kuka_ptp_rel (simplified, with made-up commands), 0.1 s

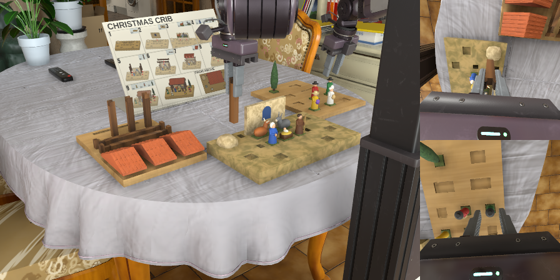R joints -9 -4 35 90 -25 -66 -10, 395 -388 864, 26 0 -97, -2 -100 0, 35. L joints -24 18 -36 119 32 -89 97, 264 118 939, 0 1 -100, 100 -1 0, 17. Torso joints 945. Base. Camera -487 718 1252, 74 -52 -42, -58 -81 -2

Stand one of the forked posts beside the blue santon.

L: PTP_REL {A1 0.92, A2 1.49, A3 -4.33, A4 -0.51, A5 0.91, A6 1.05, A7 3.38}
L: GRIP(0.2)
